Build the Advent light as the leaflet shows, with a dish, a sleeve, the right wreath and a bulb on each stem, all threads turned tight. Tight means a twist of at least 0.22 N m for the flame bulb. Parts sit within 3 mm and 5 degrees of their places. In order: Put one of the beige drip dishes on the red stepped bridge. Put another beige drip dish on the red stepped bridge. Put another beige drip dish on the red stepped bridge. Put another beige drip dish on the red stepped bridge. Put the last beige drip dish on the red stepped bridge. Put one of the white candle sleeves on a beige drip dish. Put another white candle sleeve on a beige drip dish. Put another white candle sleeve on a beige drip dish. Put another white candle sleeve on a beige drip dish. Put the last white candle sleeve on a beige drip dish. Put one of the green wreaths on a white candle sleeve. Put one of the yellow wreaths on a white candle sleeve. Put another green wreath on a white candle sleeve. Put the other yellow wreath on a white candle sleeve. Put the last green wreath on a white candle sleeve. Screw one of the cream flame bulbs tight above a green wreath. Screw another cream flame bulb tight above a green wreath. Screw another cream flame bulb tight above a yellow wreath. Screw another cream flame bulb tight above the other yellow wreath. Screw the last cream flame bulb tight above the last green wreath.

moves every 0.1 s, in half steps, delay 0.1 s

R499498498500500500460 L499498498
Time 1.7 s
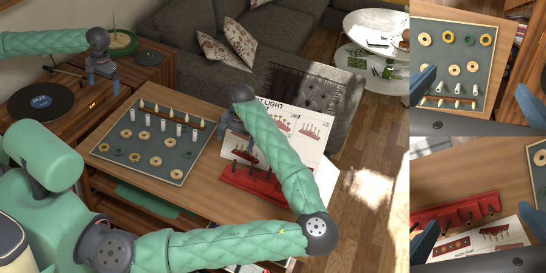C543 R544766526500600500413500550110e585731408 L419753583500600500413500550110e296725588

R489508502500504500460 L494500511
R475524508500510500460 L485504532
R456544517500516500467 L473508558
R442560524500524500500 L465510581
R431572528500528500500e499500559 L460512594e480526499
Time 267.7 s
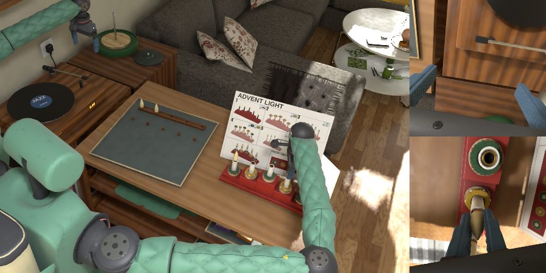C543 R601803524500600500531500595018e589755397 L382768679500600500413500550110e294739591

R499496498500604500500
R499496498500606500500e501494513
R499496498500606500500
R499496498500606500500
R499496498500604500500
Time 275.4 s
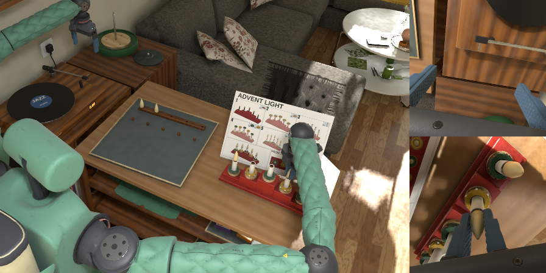C543 R601803524500600500532500405018e589754397 L382768679500600500413500550110e294739591

R499498498500540500500
R499498498502540499500
R499498498502542499500e501494513
R499498498500542500500
R499496498500540500500
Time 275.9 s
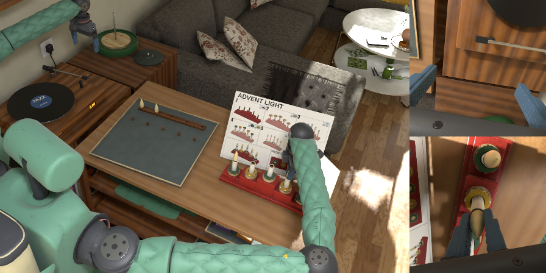C543 R601803524500600500494500400018e589754397 L382768679500600500413500550110e294739591

R499496498500526500500
hold
hold
R499496498500502500518
hold
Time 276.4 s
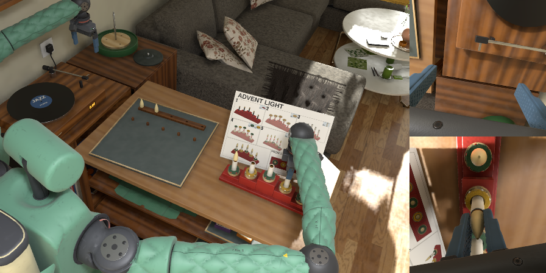C543 R601803524500600500477500403018e589753397 L382768679500600500413500550110e294739591

hold
hold
R499494498
R499474498500494500500
R499450498500486500500
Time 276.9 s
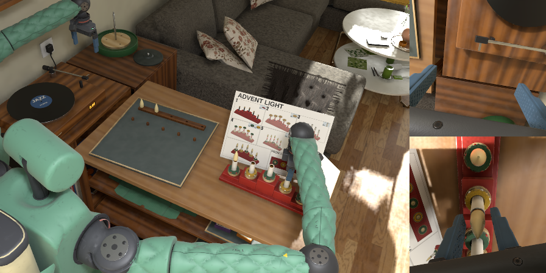C543 R601801524500600500478500403036e589753397 L382768679500600500413500550110e294739591

R496422501500478500500
R487410509500472500500
R458444534500470500500e501476552
R431488560500470500500e501478571
R421512571500470500500
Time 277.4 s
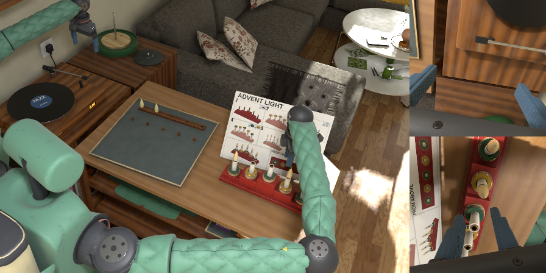C543 R593787531500600500503500400036e589747405 L382768679500600500413500550110e294739591

R417516572500470500500
R416516571500470500500
R416514571500468500500e494494590
R417514570500468500500e490490591
R416516571501468502500
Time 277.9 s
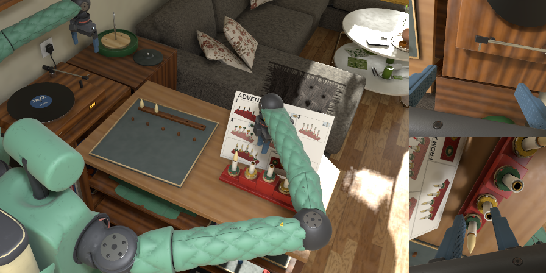C543 R573791549500600499529499404036e588746421 L382768679500600500413500550110e294739591

R416516574501470502500
R420514570502470499500
R420516570502470499500
R420516570501470502500e474502597
R420514570501470502500e469500599
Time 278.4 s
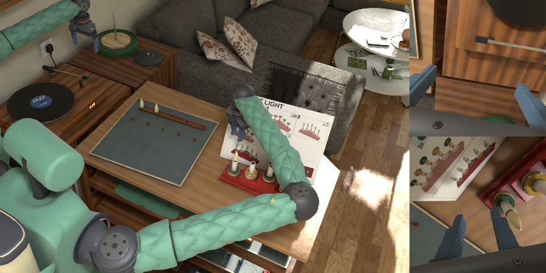C543 R550797570500600499556499417036e584745445 L382768679500600500413500550110e294739591

R419514568500468500500
R420516570500468500500
R419516571501470502500
R422514568503470500500
R422516568503470500500e450512594
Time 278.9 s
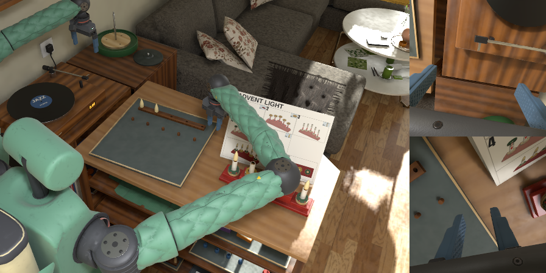C543 R525802592500600499579500439036e573746474 L382768680500600500413500550110e294739591

R420516570501470502500e442510598
R420514570500470500500
R419514568502468499500
R417514570503468500500
R420514570501470502500
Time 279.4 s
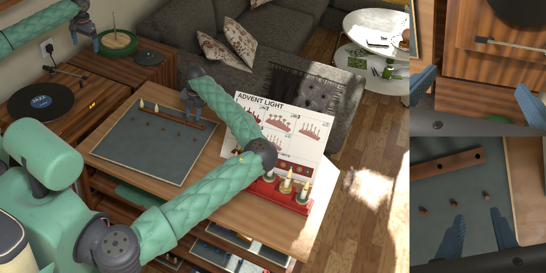C543 R503807612500600500594500466036e557748497 L382768679500600500413500550110e294739591

R422516568500470500500
R422516568502470499500
R419514571503470500500
R419514571503468500500
R422516568503470500500
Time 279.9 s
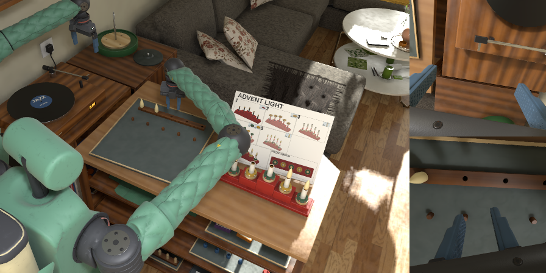C543 R481812632500600499600500494036e536752518 L382768679500600500413500550110e294739591

R423516564501472502500
R432518559500474500500
R449518545502478499500
R467514526503486500500
R488504511503494500500
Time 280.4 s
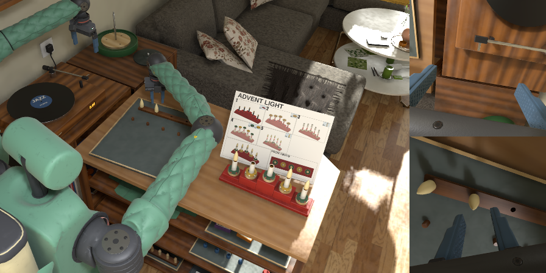C543 R464818647500600499599500516036e517757530 L382769680500600500413500550110e294739591

hold
hold
hold
hold
hold
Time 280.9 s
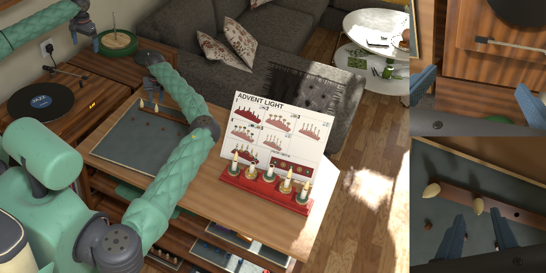C543 R464818647500600500599500517036e516757531 L382768679500600500413500550110e294739591

R502498496
R503498495
hold
hold
hold
R500516497
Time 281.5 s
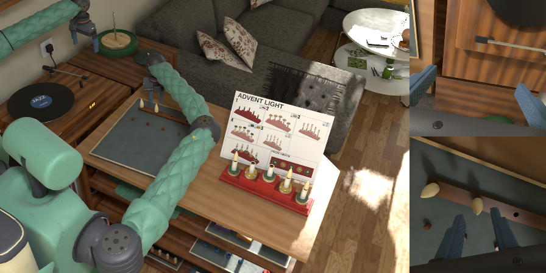C543 R464818647500600500599500517036e517757530 L382768679500600500413500550110e294739591

R500536497
R500546497
R500546497
R502536496
R502524496
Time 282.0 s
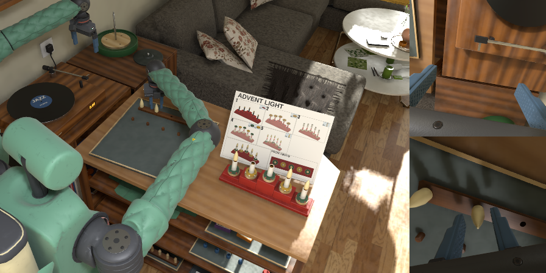C543 R464828647500600500599500517036e517762531 L382768679500600500413500550110e294739591

R500510497
hold
R500496497
R502496496500500500473
hold
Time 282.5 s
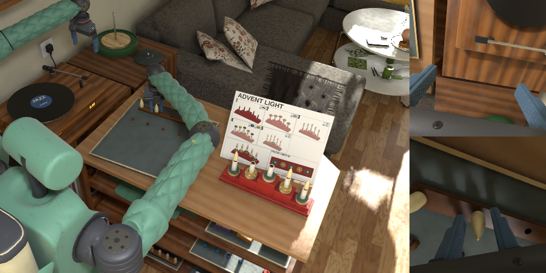C543 R464832647500600500599500517036e517764531 L382768679500600500413500550110e294739591

R500496497
hold
hold
hold
R500474497500492500500
R505454493500484500500
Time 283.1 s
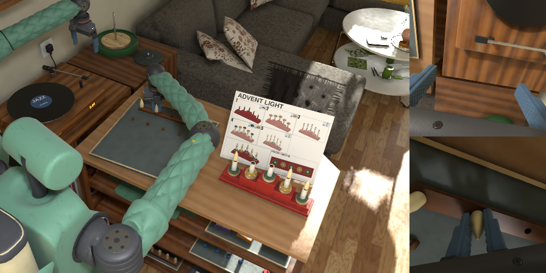C543 R464832647500600500599500517018e517764531 L382768679500600500413500550110e294739591

R526448472500478500500
R550454448500472500500
R568462432501468502500
R575472424498466501500e573492452
R576476423498466501500e572494448
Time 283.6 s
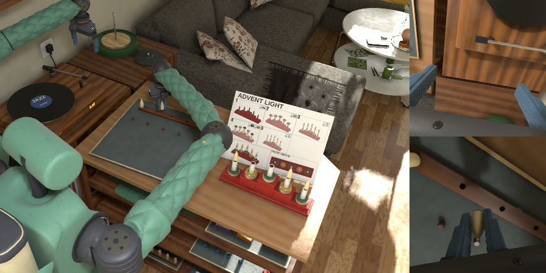C543 R475820636500600501591499541018e535757519 L382768679500600500413500550110e294739591

R575474424498466501500e567496446
R575474424498466501500e565498443
R576474423500466500500
R575476421500466500500
R576476420497466500500
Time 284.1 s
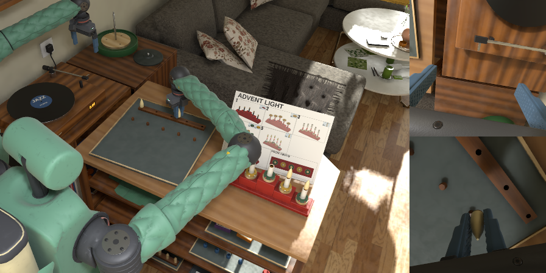C543 R495814616500600501573499568018e556753500 L382768679500600500413500550110e294739591

R576474423497466500500
R576474423498466501500
R575474424500466500500
R575476424500466500500
R576476423498466501500e542498426
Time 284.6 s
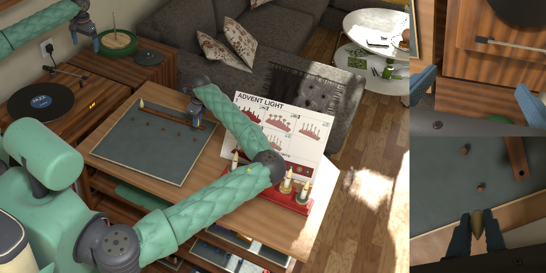C543 R514808597500600501551500586018e569752482 L382768679500600500413500550110e294739591

R575476424497468500500
R575474424499466498500
R572476427500466500500
R575476424500466500500
R575476424500468500500
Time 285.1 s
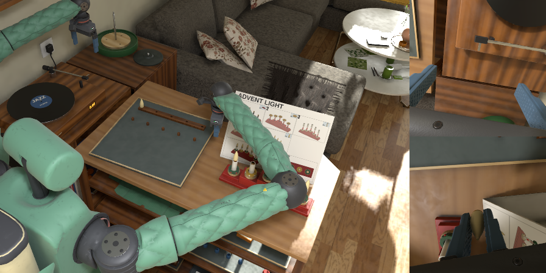C543 R534802577500600500520500598018e581751458 L382768679500600500413500550110e294739591

R575476424500468500500e522502428
R573476426498466501500e517498432
R573476426497466500500
R575476424499468498500
R570482428500470500500
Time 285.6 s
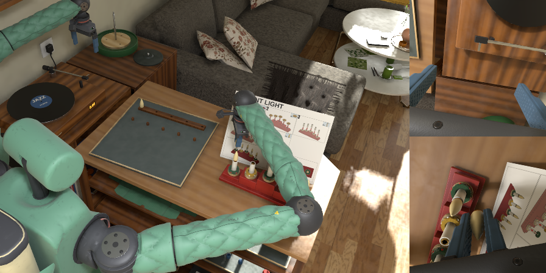C543 R555796557500600500488500599018e587751434 L382768679500600500413500550110e294739591

R564490433500472500500
R549502449500478500500
R531508468500486500500e501504480
R514506485500492500500
hold
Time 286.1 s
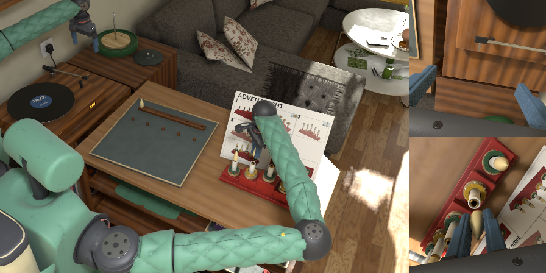C543 R570796542500600500465500594018e589753417 L382768679500600500413500550110e294740591

R499498498
hold
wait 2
R499498498
R497498500
hold
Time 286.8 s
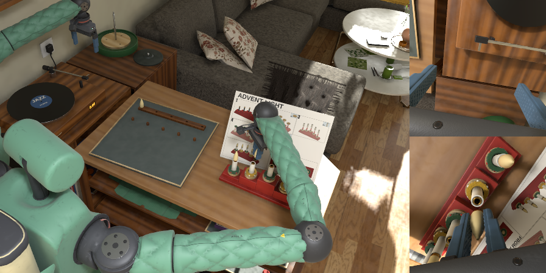C543 R570796542500600500465500594018e589753417 L382768679500600500413500550110e294740591

hold
hold
R495504494
R489510494
R490512495
